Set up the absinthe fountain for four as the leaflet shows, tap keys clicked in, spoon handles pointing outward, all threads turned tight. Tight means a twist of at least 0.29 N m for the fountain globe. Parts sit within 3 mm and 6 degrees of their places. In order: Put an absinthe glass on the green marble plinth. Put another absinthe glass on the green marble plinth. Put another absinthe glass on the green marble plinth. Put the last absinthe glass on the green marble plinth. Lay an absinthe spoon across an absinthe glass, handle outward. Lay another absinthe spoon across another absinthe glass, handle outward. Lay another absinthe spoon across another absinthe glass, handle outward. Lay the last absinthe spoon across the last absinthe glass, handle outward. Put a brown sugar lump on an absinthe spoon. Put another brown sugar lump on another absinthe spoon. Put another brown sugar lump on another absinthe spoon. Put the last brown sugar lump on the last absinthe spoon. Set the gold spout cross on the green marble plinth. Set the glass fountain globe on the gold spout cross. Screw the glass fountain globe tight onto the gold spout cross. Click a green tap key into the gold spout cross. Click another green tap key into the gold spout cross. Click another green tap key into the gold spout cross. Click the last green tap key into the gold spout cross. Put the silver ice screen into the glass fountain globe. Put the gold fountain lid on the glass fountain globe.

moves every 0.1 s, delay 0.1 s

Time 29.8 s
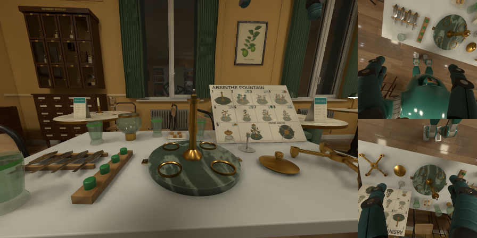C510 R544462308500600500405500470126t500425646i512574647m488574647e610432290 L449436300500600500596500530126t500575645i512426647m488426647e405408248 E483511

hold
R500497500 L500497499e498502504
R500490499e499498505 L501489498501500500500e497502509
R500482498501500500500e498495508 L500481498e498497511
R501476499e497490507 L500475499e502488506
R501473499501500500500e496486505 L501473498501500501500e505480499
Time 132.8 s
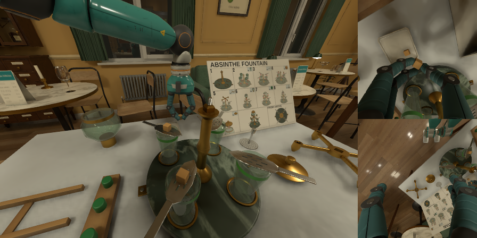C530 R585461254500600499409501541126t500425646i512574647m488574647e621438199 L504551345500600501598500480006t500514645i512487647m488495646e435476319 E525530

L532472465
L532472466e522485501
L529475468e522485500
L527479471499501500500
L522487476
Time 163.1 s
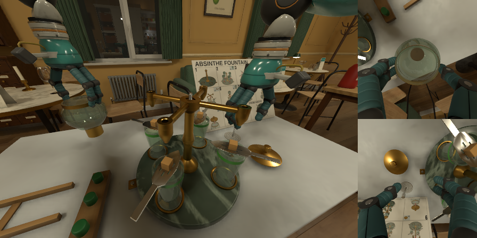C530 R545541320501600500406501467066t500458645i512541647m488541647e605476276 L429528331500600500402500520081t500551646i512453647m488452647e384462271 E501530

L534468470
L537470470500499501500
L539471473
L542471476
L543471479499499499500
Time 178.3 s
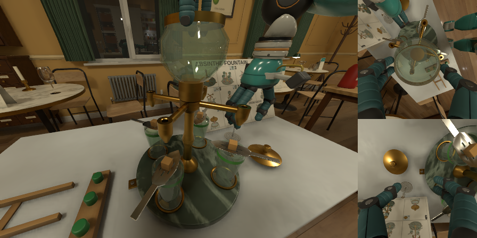C530 R545541320500600500406500467066t500458645i512541647m488541647e605476276 L505491309500600500496500400095t500557646i512444647m488445647e433443290 E501530

L500500500500442499500
L500500500500442499500
L500500500500442500500
L500500500500442500500e501489496
L500500500500441500500
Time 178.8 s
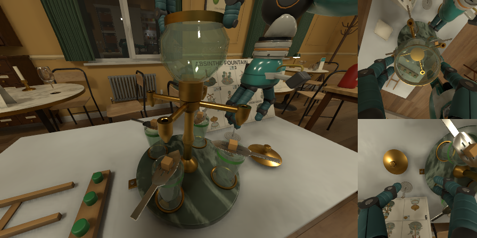C530 R545541320500600500406500467066t500458645i512541647m488541647e605476276 L505492309500600500587500451095t500557646i512444647m488445647e433438289 E501530

L500499500500441500500
L499501500500441500500
L500500500500442500500
L500500500500442500500
L500500500500442500500
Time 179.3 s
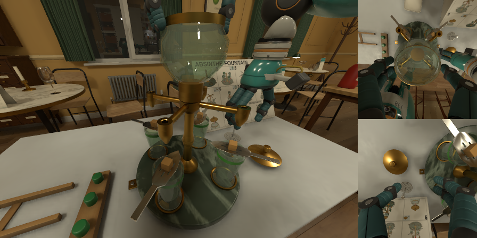C530 R545541320500600500406500467066t500458645i512541647m488541647e605476276 L504492309500600500583500556095t500557646i512444647m488445647e433434287 E501530

L500500500500442500500
L500500500500442500500
L500500500500442499500
L500500500500441500500
L500500500500441500500
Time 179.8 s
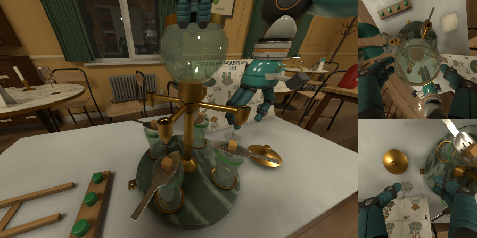C530 R545541320500600500406500467066t500458645i512541647m488541647e605476276 L504492309500600500488500599095t500557646i512444647m488445647e434428284 E501530

L501500500500443500500
L500500500500443500500
L500500500500442500500e506483491
L500500500500444500500e506481489
L500499500500454500500
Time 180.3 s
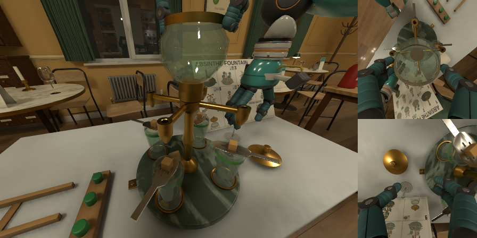C530 R545541320500600500406500466066t500458645i512541647m488541647e605476276 L504492309500600500407500536095t500557646i512444647m488445647e436420280 E501530

L500499500500467500500
L500501500500479500500
L500500500500486500500
L500500500
L500500500500498500500
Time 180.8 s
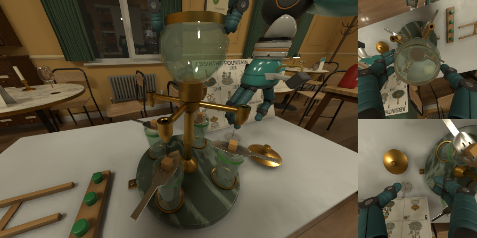C530 R545541320500600500406500467066t500458645i512541647m488541647e605476276 L505491309500600500400500498095t500557646i512444647m488445647e438417279 E501530

hold
hold
hold
L500500500500504500500t500490500i500508500m500507500
L500500500500510500500t500486500i500511500m500511500
L500500500500519500500t500488500i500511500m500511500
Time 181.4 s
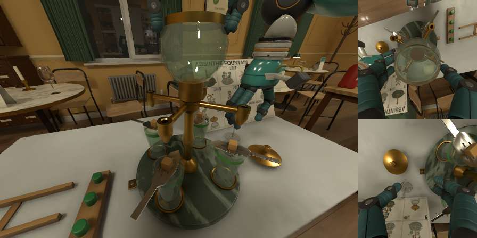C530 R545541320500600500406500467066t500458645i512541647m488541647e605476276 L505492309500600500400500502088t500553646i512447647m488447647e438418279 E501530

L500500500500529500500t500501500i500501500m500499500
L500500500500541500500t500497500i500503500m500502500
L500500500500550500500t500495500i500504500m500503500e496510506
L500501500500553500500t500491500i500507500m500506500
L500501500500554500500t500490500i500508500m500508500
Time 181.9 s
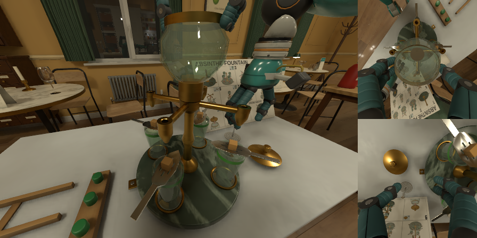C530 R545541320500600500406500467066t500458645i512541647m488541647e605476276 L505491309500600500425500566084t500551646i512450647m488450647e435423282 E501530

L500500500500554500500t500489500i500509500m500508500
L500500500500555500500t500488500i500509500m500509500
L500501500500555500500t500487500i500510500m500510500
L500501500500554500500t500485499i500511500m500511500e499508504
L500501500500554500500t500484499i500512500
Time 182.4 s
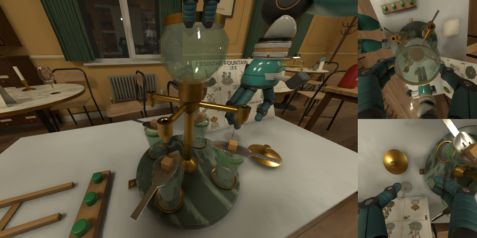C530 R545541320500600500406500467066t500458645i512541647m488541647e605476276 L504492309500600500518500598082t500550646i512451646m488451647e433429285 E501530

L500501500500554500500
L500501500500554500500t500483499i500513500m500513500
L500501499501554500500
L499501499501555500500
L499501500500555500500
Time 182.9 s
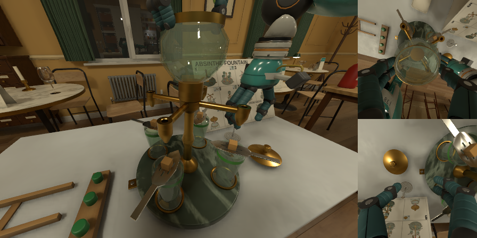C530 R545541320500600500406500467066t500458645i512541647m488541647e605476276 L505492309500600500593500536081t500550646i512451647m488452647e432435288 E501530

L500501500500554500500
L499501500500554500500e500506502
L499501500500555500500
L499501500500554500500
L499501500500554500500
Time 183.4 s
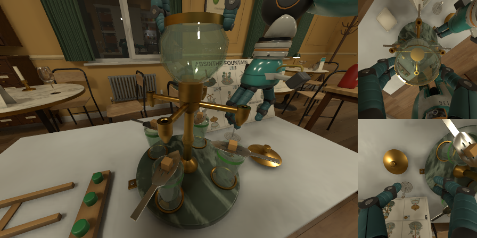C530 R545541320500600500406500467066t500458645i512541647m488541647e605476276 L505492309500600500579500439081t500550646i512452647m488452647e433440289 E501530

L499501500500554500500
L499501500500554500500
L499501500500554500500
L499501500500555500500
L499501500500554501500e501504501
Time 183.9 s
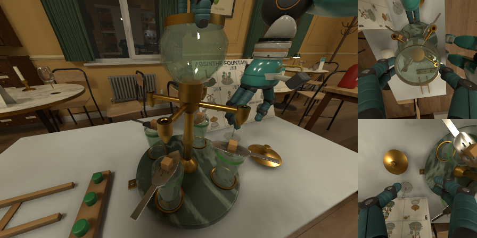C530 R545541320500600500406500467066t500458645i512541647m488541647e605476276 L505492309500600500489500401081t500550646i512452647m488452647e433445291 E501530

L499501500500554501500
L499501500500552500500
L499501501500543500500
L500501501500533500500
L500501501500522500500
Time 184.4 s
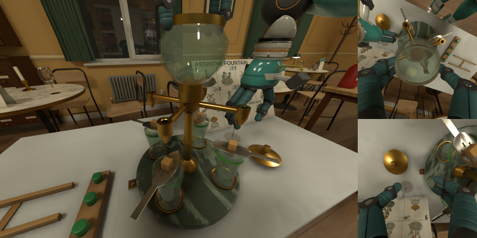C530 R545541320500600500406500467066t500458645i512541647m488541647e605476276 L505492309500600500414500448081t500550645i512451647m488452647e433448291 E501530

L500501501500513500500
L500501501500506500500
L500501501500502500500
hold
hold
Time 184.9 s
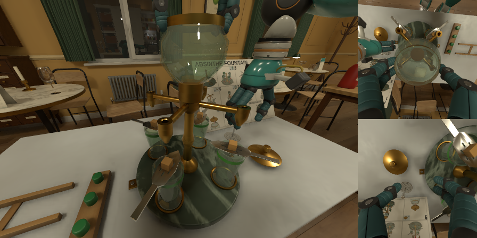C530 R545541320500600500406500467066t500458645i512541647m488541647e605476276 L505492309500600500406500465081t500550645i512451647m488452647e433448292 E501530

hold
L500501501500498500500t500491500i500506500m500506500
L500501501500497500500t500499500i500500501m500500501
L500501501500494500500t500502500i500498500m500498500
L500501501500489500500t500503500i500497500m500497500
L500501501500479500500t500504500i500497500m500497500
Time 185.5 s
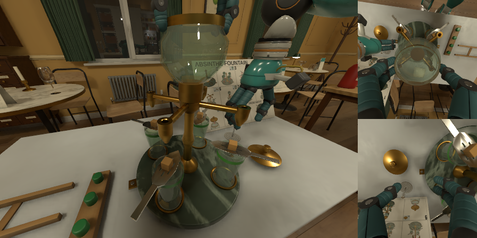C530 R545541320500600500406500467066t500458645i512541647m488541647e605476276 L505492309500600500410500457086t500552645i512449647m488449647e433448291 E501530

L500500500500467500500t500506500i500495500m500494500
L500499499500456500500t500504500
L500499500500449500500t500502500m500497500e499490498
L500500500500447500500i500499500
L499500500500445500500
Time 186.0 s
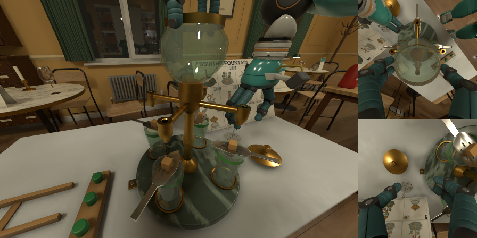C530 R545541320500600500406500466066t500458645i512541647m488541647e605476276 L505492309500600500470500404095t500557645i512445647m488444647e433444291 E501530

L500500500500445500500
L500500500500446500500
L500500500500446500500
L500500500500446500500
L500500500500445499500e499490497
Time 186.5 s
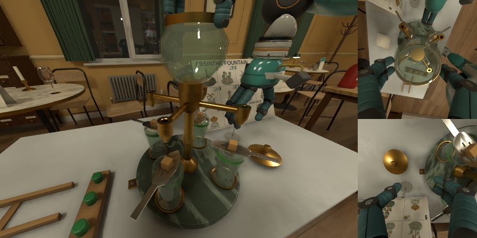C530 R545541320500600500406500467066t500458645i512541647m488541647e605476276 L505492309500600500567500426095t500557645i512444647m488444647e433441290 E501530

L500500500500445499500
L500500500500446500500
L500500500500446500500
L500500501500445500500
L500500500500446500500e501489496
